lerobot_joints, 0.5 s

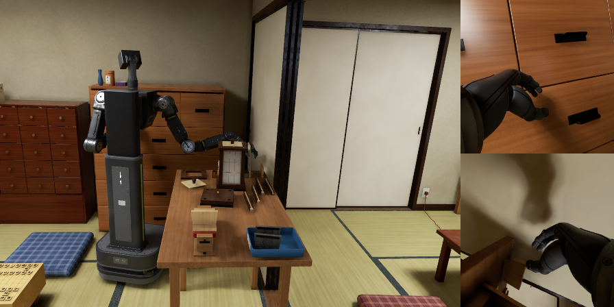R joints 0 23 66 85 -32 -54 -24, 146 -780 865, -68 -51 -53, 60 -80 0, 27, tips 13 19 104, 20 59 105, 5 59 105, -8 34 56, -18 33 50. L joints -28 6 -2 134 30 -20 7, 423 139 928, 67 -50 -56, -72 -25 -64, 31, tips 12 -17 105, 20 -61 105, 5 -61 105, -8 -34 55, -18 -33 50. Torso joints 732. Base. Camera -2027 -981 1492, 95 15 -27, 17 -98 4
{"right_j1.pos": 0.2, "right_j2.pos": 22.7, "right_j3.pos": 65.8, "right_j4.pos": 85.0, "right_j5.pos": -32.3, "right_j6.pos": -54.2, "right_j7.pos": -24.5, "right_grip.pos": 34, "right_thumb_x.pos": 13.0, "right_thumb_y.pos": 19.3, "right_thumb_z.pos": 104.3, "right_index_x.pos": 19.8, "right_index_y.pos": 59.0, "right_index_z.pos": 105.2, "right_middle_x.pos": 5.2, "right_middle_y.pos": 59.4, "right_middle_z.pos": 105.3, "right_ring_x.pos": -7.8, "right_ring_y.pos": 34.1, "right_ring_z.pos": 55.6, "right_little_x.pos": -17.6, "right_little_y.pos": 32.6, "right_little_z.pos": 50.0, "left_j1.pos": -28.5, "left_j2.pos": 5.6, "left_j3.pos": -2.0, "left_j4.pos": 133.9, "left_j5.pos": 29.8, "left_j6.pos": -20.5, "left_j7.pos": 7.1, "left_grip.pos": 39, "left_thumb_x.pos": 12.3, "left_thumb_y.pos": -17.1, "left_thumb_z.pos": 104.5, "left_index_x.pos": 19.9, "left_index_y.pos": -61.2, "left_index_z.pos": 105.2, "left_middle_x.pos": 5.4, "left_middle_y.pos": -60.9, "left_middle_z.pos": 105.1, "left_ring_x.pos": -8.1, "left_ring_y.pos": -33.7, "left_ring_z.pos": 55.4, "left_little_x.pos": -17.5, "left_little_y.pos": -32.7, "left_little_z.pos": 50.1, "t1.pos": 731.6, "forward.pos": 0.0, "left.pos": 0.0, "turn_left.pos": 0.0}

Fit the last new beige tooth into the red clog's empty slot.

{"right_j1.pos": 3.8, "right_j2.pos": 26.1, "right_j3.pos": 66.6, "right_j4.pos": 76.5, "right_j5.pos": -38.5, "right_j6.pos": -53.6, "right_j7.pos": -18.5, "right_grip.pos": 34, "right_thumb_x.pos": 13.0, "right_thumb_y.pos": 19.2, "right_thumb_z.pos": 104.3, "right_index_x.pos": 19.8, "right_index_y.pos": 59.1, "right_index_z.pos": 105.1, "right_middle_x.pos": 5.2, "right_middle_y.pos": 59.6, "right_middle_z.pos": 105.4, "right_ring_x.pos": -7.8, "right_ring_y.pos": 34.1, "right_ring_z.pos": 55.6, "right_little_x.pos": -17.8, "right_little_y.pos": 32.6, "right_little_z.pos": 49.6, "left_j1.pos": -28.4, "left_j2.pos": 5.6, "left_j3.pos": -2.0, "left_j4.pos": 133.9, "left_j5.pos": 29.8, "left_j6.pos": -20.5, "left_j7.pos": 7.1, "left_grip.pos": 39, "left_thumb_x.pos": 12.4, "left_thumb_y.pos": -16.5, "left_thumb_z.pos": 104.6, "left_index_x.pos": 20.1, "left_index_y.pos": -61.6, "left_index_z.pos": 105.1, "left_middle_x.pos": 5.5, "left_middle_y.pos": -61.0, "left_middle_z.pos": 105.5, "left_ring_x.pos": -8.1, "left_ring_y.pos": -33.7, "left_ring_z.pos": 55.3, "left_little_x.pos": -17.3, "left_little_y.pos": -32.7, "left_little_z.pos": 50.3, "t1.pos": 731.6, "forward.pos": 0.1, "left.pos": 0.0, "turn_left.pos": 0.0}
